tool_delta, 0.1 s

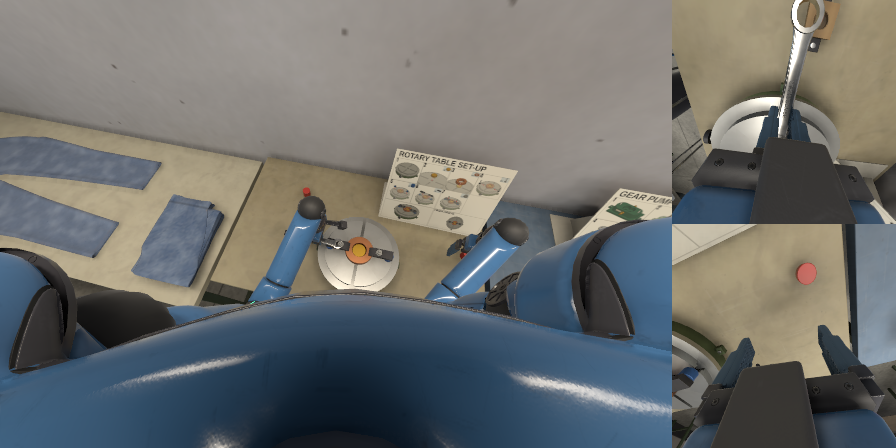R 448 754 226, 0 100 0, 92 0 -38, 93. L -65 770 301, 1 100 0, 26 0 97, 18. Base. Camera 890, 0 91 42, 100 0 0

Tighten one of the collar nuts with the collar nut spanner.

R500500500 L494503500500500499483 B500500500
